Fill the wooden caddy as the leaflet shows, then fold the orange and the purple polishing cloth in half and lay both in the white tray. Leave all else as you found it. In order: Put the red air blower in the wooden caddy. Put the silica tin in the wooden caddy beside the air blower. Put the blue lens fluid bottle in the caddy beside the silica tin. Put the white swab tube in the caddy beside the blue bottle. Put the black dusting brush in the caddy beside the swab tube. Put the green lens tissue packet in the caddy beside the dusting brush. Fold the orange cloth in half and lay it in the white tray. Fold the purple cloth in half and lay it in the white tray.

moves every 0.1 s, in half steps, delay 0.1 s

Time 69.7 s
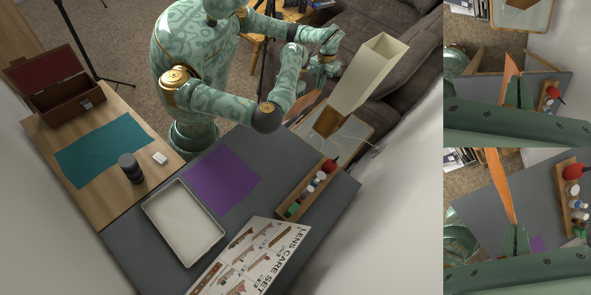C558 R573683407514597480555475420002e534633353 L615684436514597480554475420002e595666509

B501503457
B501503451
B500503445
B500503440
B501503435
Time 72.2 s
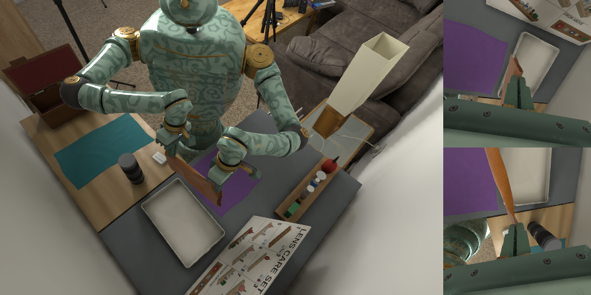C558 R463683352484597481439476425002e401633373 L501684319484597481438475426002e568666360

B500502461
B500502468
B500501475
B501501482
B501501489
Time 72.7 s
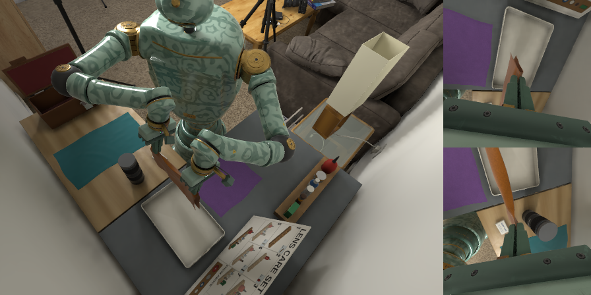C558 R450683355482597483429475434002e391633386 L484684318482597483429475434002e554666349

hold
hold
hold
hold
hold
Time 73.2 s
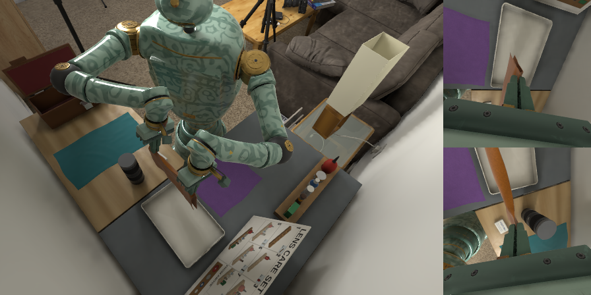C558 R449683355482597483429475434002e390633386 L483684318482597483428475435002e553666348

hold
hold
hold
hold
hold
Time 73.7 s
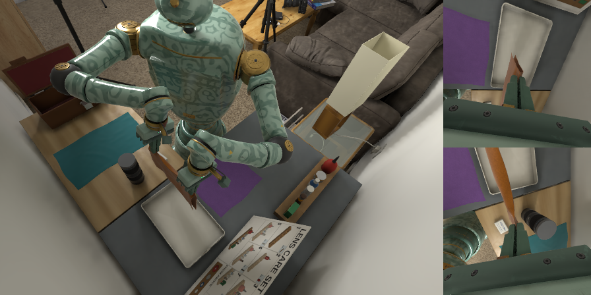C558 R449683355482597483429475434002e390633386 L483684318482597483428475435002e553666348

hold
hold
hold
hold
hold
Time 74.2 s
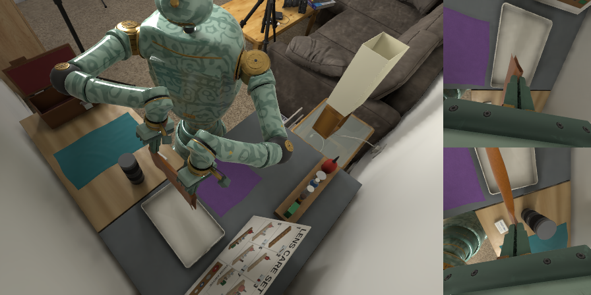C558 R449683355482597483429475434002e390633386 L483684318482597483428475435002e553666348

hold
hold
R496506476 L496506476
R493516450 L493514448
R488526422500502500500 L487524419500502500500
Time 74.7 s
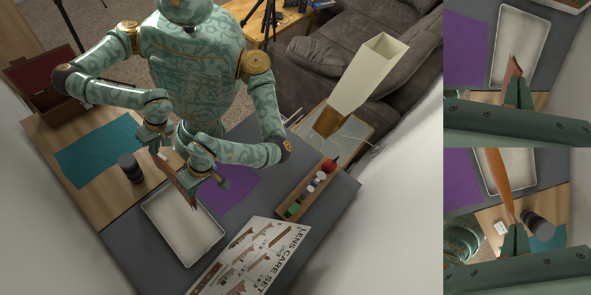C558 R449684352482597484429475434002e391634386 L483685315482597483428475435002e552666348

R486530406 L484528403498502500500
R484532399498502500500 L484532397
R484532399 L484532397
R486536405 L485536403496502501500
R489542416 L488542412
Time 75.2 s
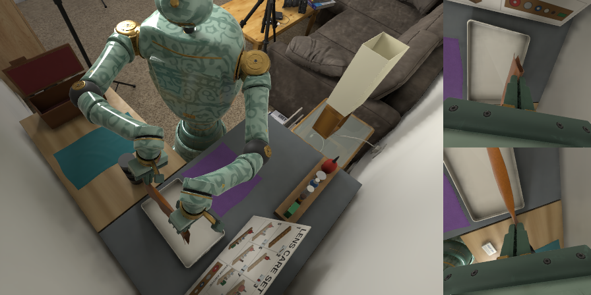C558 R446692327482597485428476435002e399646382 L479693289481597485427476436002e536669347

R495554448 L496552443
R503564481 L505560478
R519562510498502500500 L519562510
R532556527 L534556527
R540552535 L539552533
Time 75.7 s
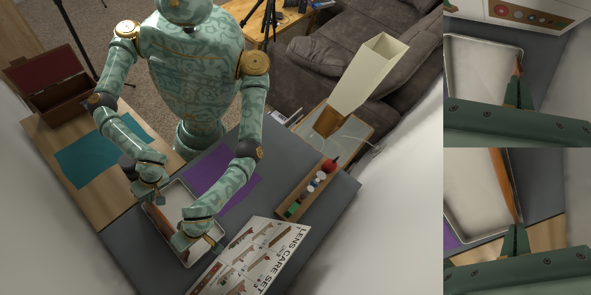C558 R447708319481597484427475436002e408656381 L480708281481597483427475436002e529671348

R542550537 L542550537
R540548535 L540548535
R539546533 L539546533
R537542530 L535544530
R532540529 L532540529e534534527
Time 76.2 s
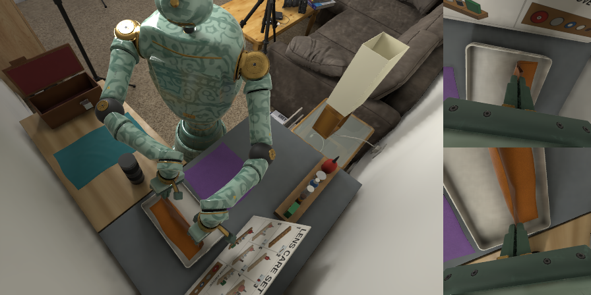C558 R458721328481597484427475436002e411664382 L491721290481597483427474436002e544684354

R530540528 L530538528
R530540528 L530538528
R529536526 L527538524
R524528521 L524530521
R514518513 L514516513
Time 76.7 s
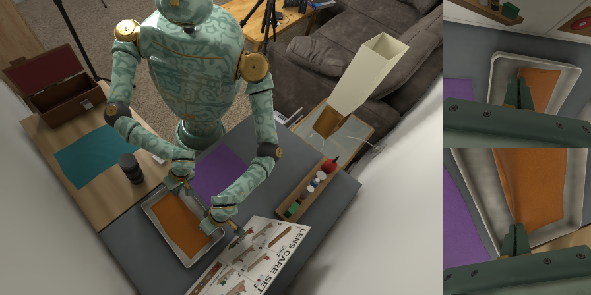C558 R466731335481597484427475436002e415671384 L499732297481597483427475436002e553692361

L505506505
hold
hold
hold
R500498502498500500511 L502498501500500498511
R503498503 L503498503
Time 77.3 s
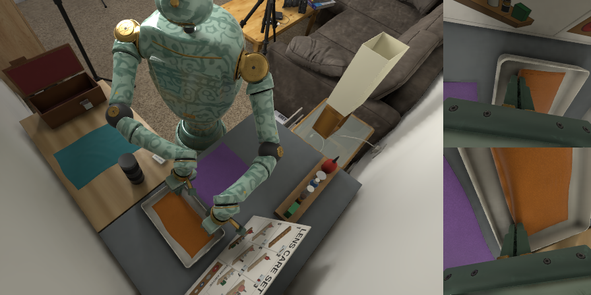C558 R467733336481597484427476436002e416672384 L500733298481597484427475436002e555693363

R505496505 L505494505
R508492506 L508492506
R508480506 L508482508
R506468507502500500500 L506470509
R506454507505500495500 L506452507503500497500
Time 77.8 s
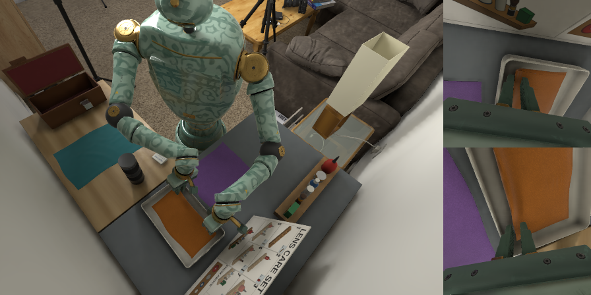C558 R468731337481597483427475436013e417671384 L501732299482597483427475436013e557693363

R506444509506500492500 L506442507508500492500
R510448514507498494500 L510446514
R519460526505498495517 L520458528505500495517
R539480554506500492500 L541480554506500492500
R553498579508500492500 L557498578510498491500
